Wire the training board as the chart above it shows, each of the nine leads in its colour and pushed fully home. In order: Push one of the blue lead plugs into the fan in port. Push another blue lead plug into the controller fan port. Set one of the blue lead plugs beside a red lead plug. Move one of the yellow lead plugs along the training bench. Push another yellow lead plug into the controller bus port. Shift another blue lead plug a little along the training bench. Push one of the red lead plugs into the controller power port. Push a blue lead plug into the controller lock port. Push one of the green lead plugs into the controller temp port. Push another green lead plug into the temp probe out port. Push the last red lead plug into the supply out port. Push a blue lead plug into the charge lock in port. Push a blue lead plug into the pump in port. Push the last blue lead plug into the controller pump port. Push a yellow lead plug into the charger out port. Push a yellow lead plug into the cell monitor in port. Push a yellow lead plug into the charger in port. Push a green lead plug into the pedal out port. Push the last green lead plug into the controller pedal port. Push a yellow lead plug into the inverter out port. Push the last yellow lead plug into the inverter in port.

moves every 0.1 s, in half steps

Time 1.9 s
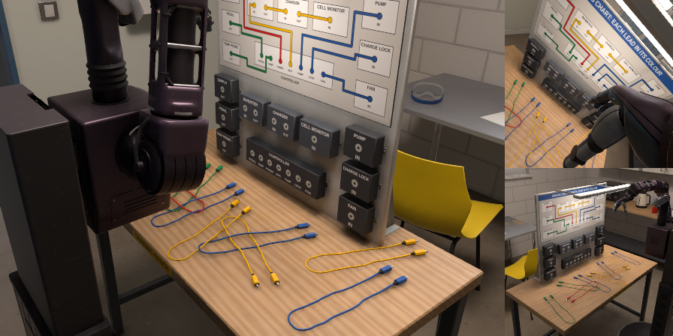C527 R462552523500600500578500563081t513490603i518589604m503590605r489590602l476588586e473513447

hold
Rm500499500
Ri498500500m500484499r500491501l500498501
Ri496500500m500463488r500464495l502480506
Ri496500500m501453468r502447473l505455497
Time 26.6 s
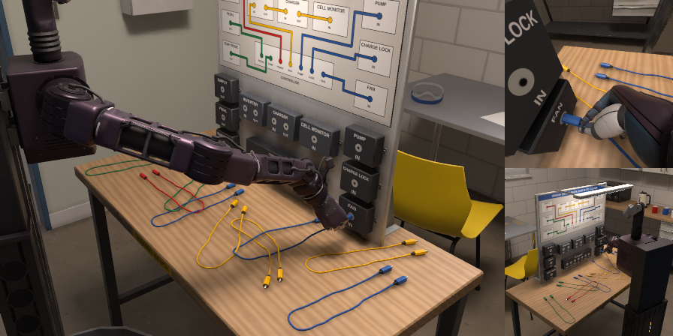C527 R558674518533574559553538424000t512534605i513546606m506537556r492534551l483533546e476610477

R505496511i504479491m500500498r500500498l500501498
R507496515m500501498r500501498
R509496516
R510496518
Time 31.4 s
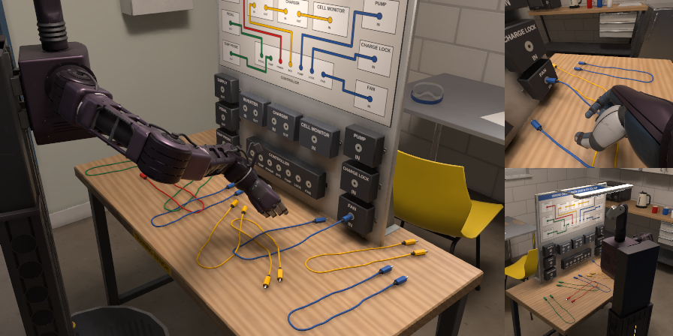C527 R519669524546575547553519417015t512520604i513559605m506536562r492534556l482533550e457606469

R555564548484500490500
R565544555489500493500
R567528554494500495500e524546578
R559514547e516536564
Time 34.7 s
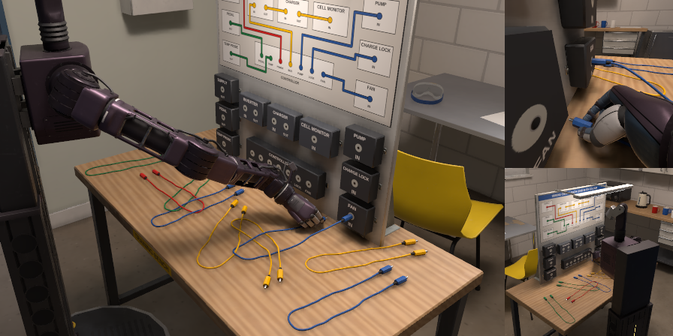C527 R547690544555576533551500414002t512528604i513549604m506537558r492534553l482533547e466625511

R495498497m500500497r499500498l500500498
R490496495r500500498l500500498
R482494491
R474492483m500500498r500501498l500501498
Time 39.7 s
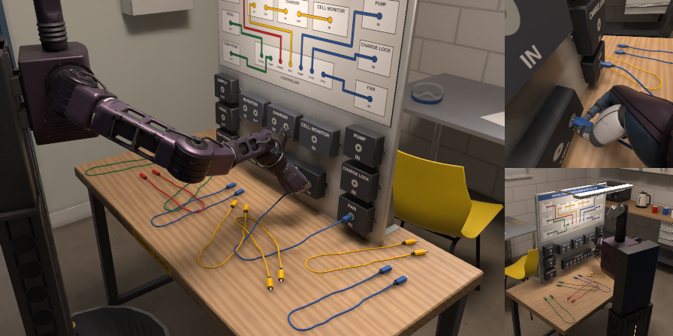C527 R535667554532570564560537429002t514529603i513549605m506538552r492536547l482535543e466616491

R509496516
R507498517501498497500
R507498517
hold
hold
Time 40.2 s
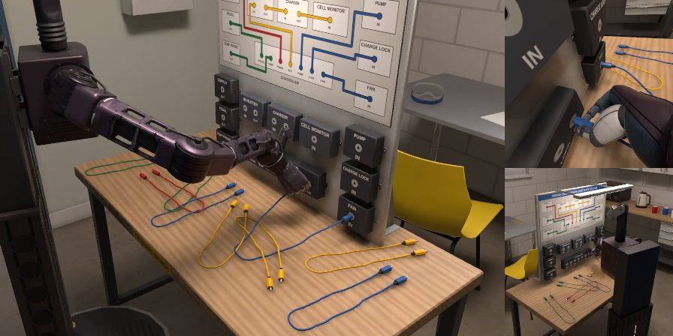C527 R536667554532570563560537429002t514529603i513549605m506538552r492536547l482535543e466616492

R502498508t503512496i502487495
R501500502502500499500t500499500i500499500
R500504500502504499500t500498500i500502500
R497506499502510499500t500496500i500504500
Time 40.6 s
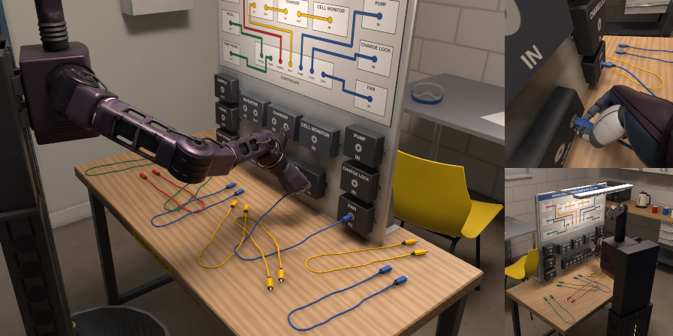C527 R536668554533570564559537429005t514527604i513552605m506538552r492536547l482535543e466616491

R481506487500514500500
R466502477500516500500t500497500e490498474
R471498480i500502500m500499504r500498502l500499502
R485498492t499498501m500500505r500498503l501498503
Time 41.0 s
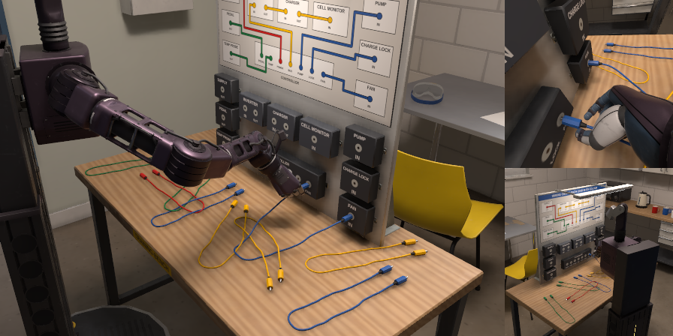C527 R532668550538570561553537424009t514524604i513555605m506537553r492536548l482535543e464617488

Ri499502500m500500505r500499505l501498505
Rm500498504r500499504l500500503
Ri500501500m500499504l500500503
Rt500505500i501496500m499500504r500500503l500500503
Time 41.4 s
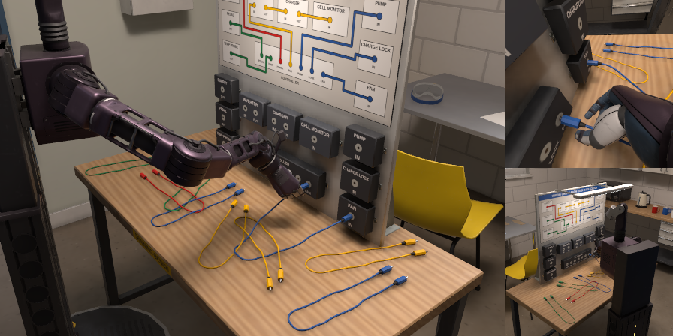C527 R532668550538570561553537424011t513523605i513557605m506536560r492534553l482533548e464617488

R497498503
Rt500505500i500496500
Rt500505500i500496500
Rt500504500i500496500
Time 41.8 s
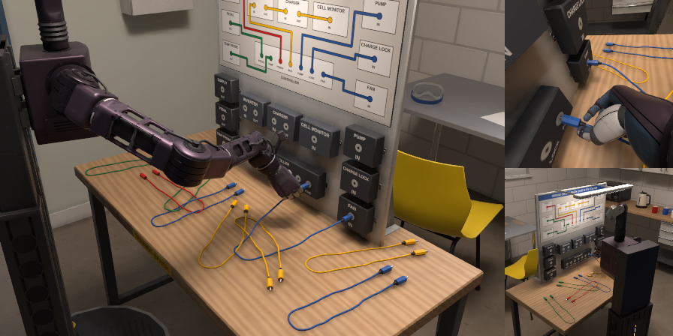C527 R531668550538570561553537424002t513529605i513551605m505536562r492534555l482533550e464617488

Rt499505500i500495500
R499498503t499505500i500495500
R504496505t500505500i501495500
R507494508t501504498i501496498
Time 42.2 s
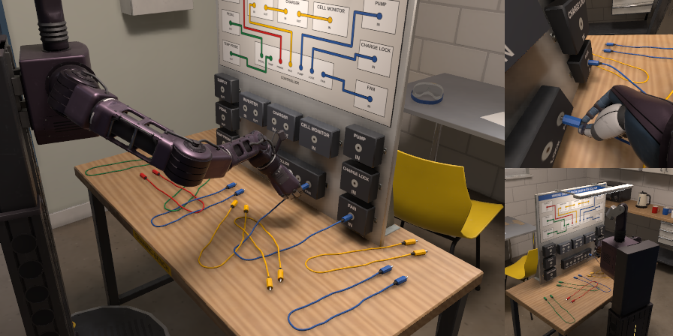C527 R532668551538570561553537424000t511532605i513548606m505537562r492534555l482533550e464617488

R507494510t502513495i502487495m500500498r500500498l500500498
R510496513t503519492i503481492m501500497
R512496517t504520493i504480492r500500498l501500498
R510496520t504518493m500500497r500500498l501500498
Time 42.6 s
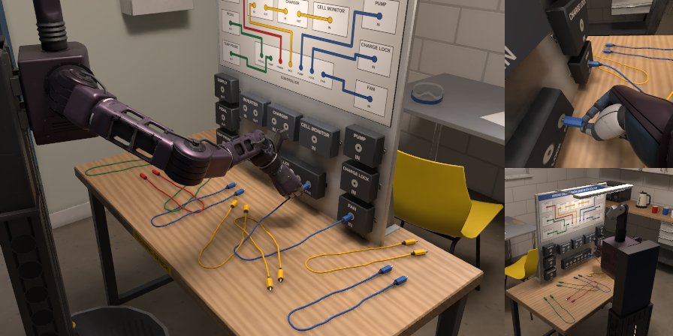C527 R533668551538570560552537423000t510536604i513549606m506537559r492534553l482533548e465617489

Ri503479491m500500497r500500498
Rr500500498l500500498
Rm500500497r500500498l500500498
hold
Rm500500498r500500498l500500498
Rm500500498r500500498
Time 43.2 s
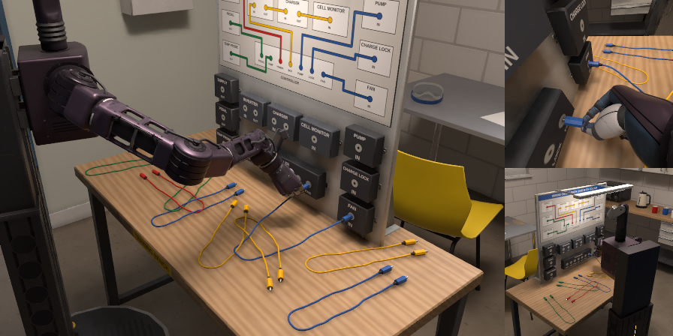C527 R533668551538571560552537423000t509536604i513550606m505537554r492534549l482533544e465617490

hold
hold
R510500518m500501499r499501499l500501499
R510502520
hold
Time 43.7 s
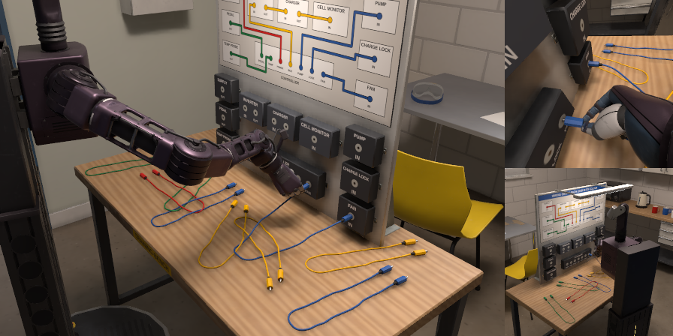C527 R533668551538571560552537423000t509536604i513550606m506538553r491535548l482534543e465617490

R509500522
R507498523
R509498522r500501499l500501499
hold
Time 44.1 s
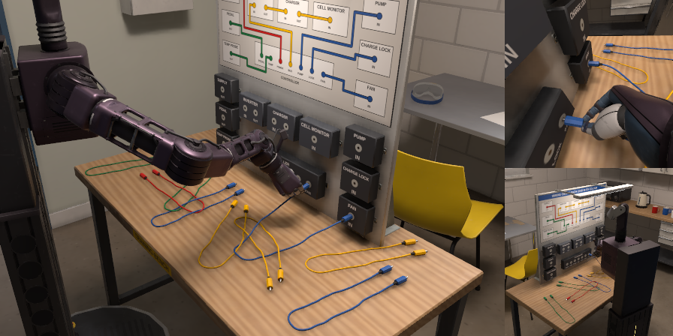C527 R533668551538571559552537423000t509536604i513550606m506538553r491535547l482535543e465617490

R510498520
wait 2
R505498511t505513494i504481492r500501501l500500501
R499498503t504503498i502491496m500500503r500500501l500500502
R501500502t503490501i500503499m500498506r500499505l501498505
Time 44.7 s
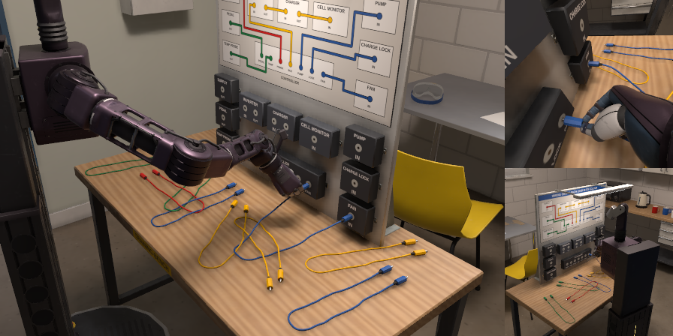C527 R532668551538570560553537424000t510534604i513549605m506538555r492536548l481535544e465617489

R501502502t503487501i500508500m500497506r500498507
R497500499t502487501i499509500m500499506l500499503
R492500494t501492500i499507500r500499504
Rt500498500i499502500r500500502l500500501
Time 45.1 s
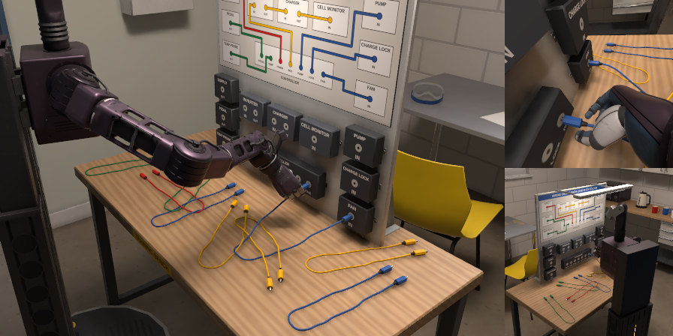C527 R532668550538570561553537424013t513521604i512558605m506536562r492534555l482533548e464617488

R492498496i500499500l500500501
R496498501l500500501
hold
Rl501500501
Rt500505500i500495500l501499501
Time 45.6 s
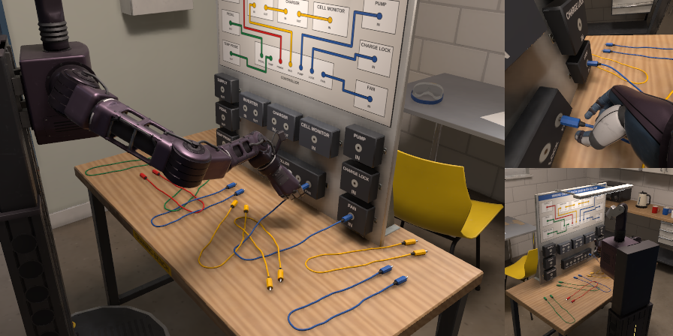C527 R532668550538570561553537424012t513522605i513557605m506536562r492534556l482533549e464617487

hold
R499500503t500505500i500495500
Rt500505500i501495500
Rt500505500i501495500
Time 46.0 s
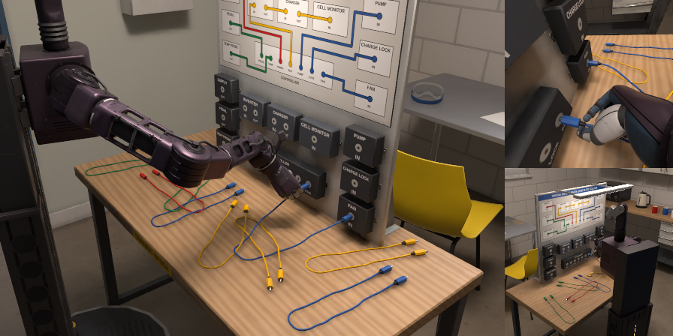C527 R532668550538570561553537424002t513528605i513550606m506536562r492534556l482532550e464617487

Rt500505500i501495500
R499496503t500505500i500495500
R500494508t500502500i500497500
R504494513t501508497i501492497r500500499
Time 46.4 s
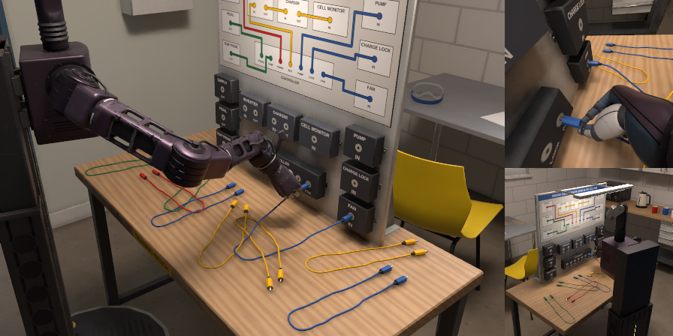C527 R532668550538570561553537424000t512531605i513548606m506536562r492534556l482532550e464617488

R507496515t502514494i503485493m500500498r500500497l500500498
R509496514t503517492i503481491m500500497l501500498
R512496517t503519493i504480492l501500498
R512496519m500500497r500500498l501500498
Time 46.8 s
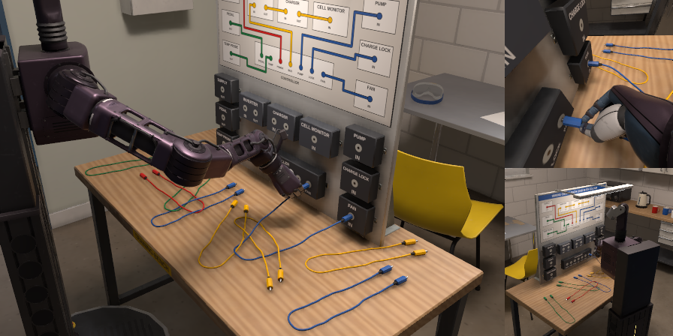C527 R533668551538570560552537423000t510534604i513548606m506536559r492534553l483532548e465617489

R510496520i502479491r500500498
Ri504479491m500500497r500500498l500500498
hold
Ri504478491m500500497r500500498l500500498
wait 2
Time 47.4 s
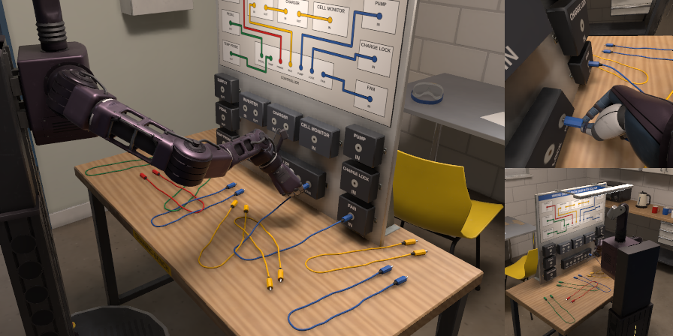C527 R533668551538571560552537423000t510536604i513549607m506536554r492533549l482533544e465617490

R510496520m500501498r500501498l500501499
R510498520
hold
R510500520
R511502522
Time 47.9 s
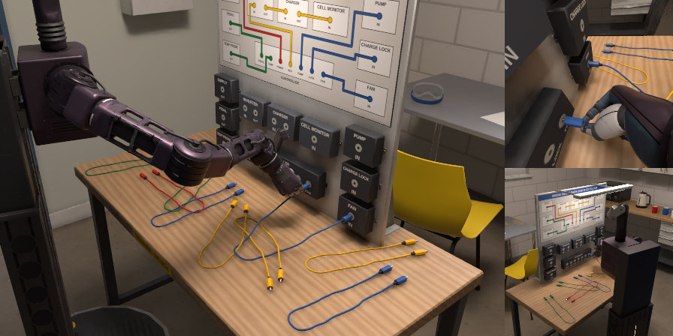C527 R533668551538571560552537423000t510536604i513549607m506537553r492534548l482534544e465617490

R509500522
R509498522
hold
R511498522
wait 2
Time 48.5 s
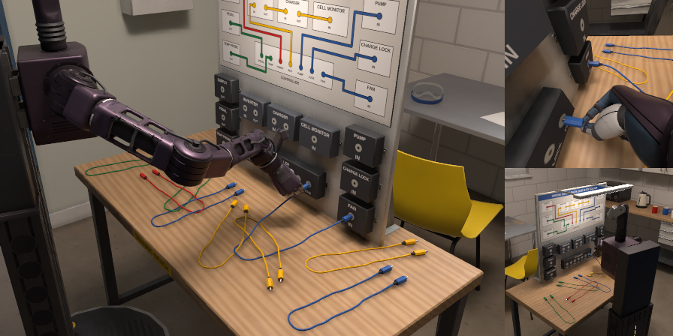C527 R533668551538571560552537423000t510536604i513549607m506537553r492534548l482534544e465617491

R505498511r500501499l500501500
R501498502t504509496i503484494m500500502r500500501l500500501
R501500502t503496500i501497498m500499506r500499503l500499503
R501502502t502488501i499507499r500499507l500499506
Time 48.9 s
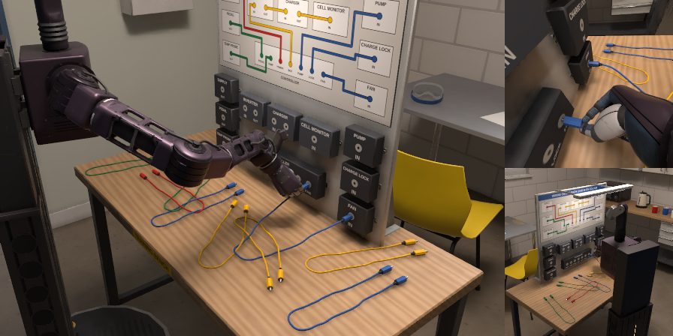C527 R533668551538570560553537424000t511532604i513548606m506537557r492534550l482533546e464617489

R496502501t502488500i499509499m499500507
R493500498t502488500i499510499
R492500496t501495500i500505500m500500502r500500502
Rt500499500i500501500m500500501
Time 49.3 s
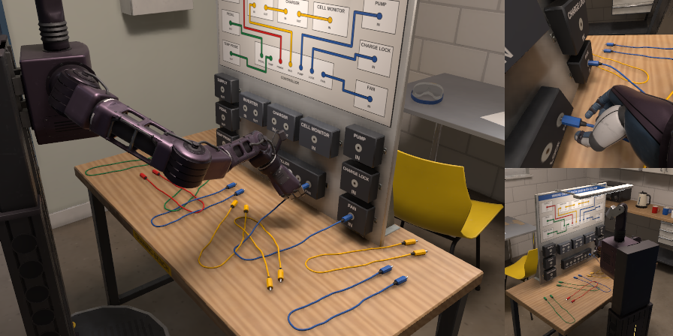C527 R532668550538570561553537424014t513521604i513558605m505537562r492534555l482533550e464617488

hold
hold
hold
R496498501t500505500i500496500
R496496501
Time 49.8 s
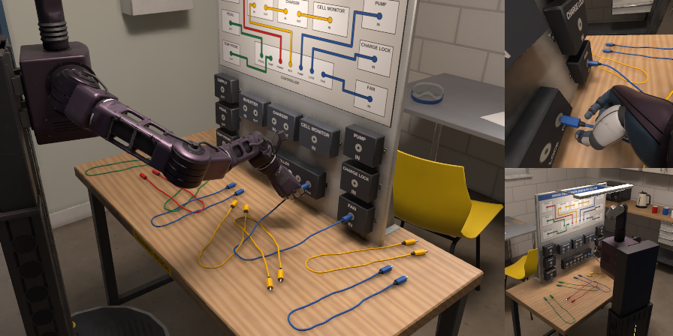C527 R532668550538570561553537424010t513524604i513555605m505537562r492534556l482533550e464617487

R496496501i500496500
Rt500504500i500496500
Ri500496500
Rt500503500i501496500
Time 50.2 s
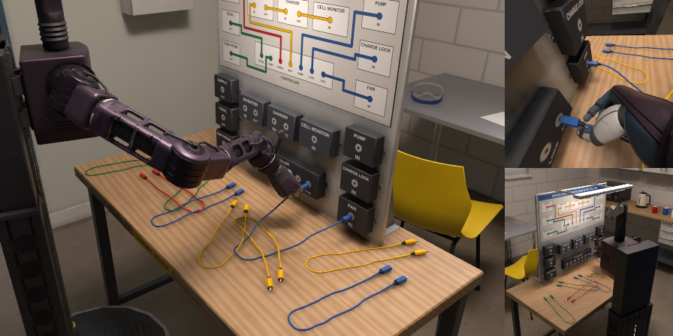C527 R532668550538570561553537424003t513528604i513551605m505537562r492534556l482533550e464617487

R500498506t500504500i501496500
R503498510i501496500e507494508
R506498513t500504500i500496500
R508498512t500504500i499500500
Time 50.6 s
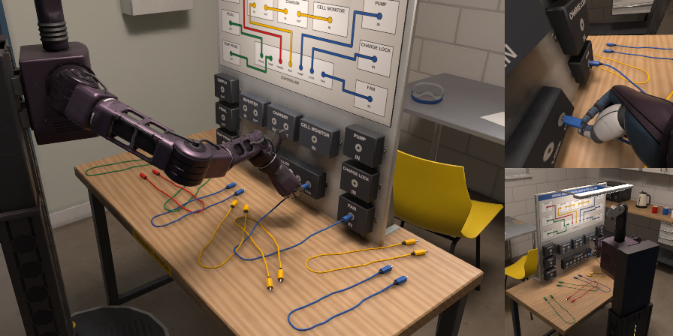C527 R532668551538570561553537424000t512531604i513548606m505537562r492534556l482533550e465617488

R509496514t501505500
R510496518t501505500
R509498516t503506498i502490497m500500499r500500499
Rt503506497i502487496m500500498r500500498l501500499
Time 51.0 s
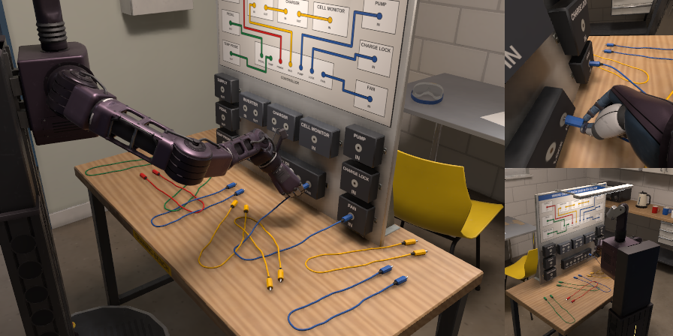C527 R532667551538570560553537423000t510535604i513551606m505537562r492534555l482533550e465617490

Rm500500497l501500498
Rt503506498r500500498
Rt503507498i502487496m500500497r500500498l500500498
R509498516t503508497i502486496
Rt504510496i503485495m500500497r499500498l500500498
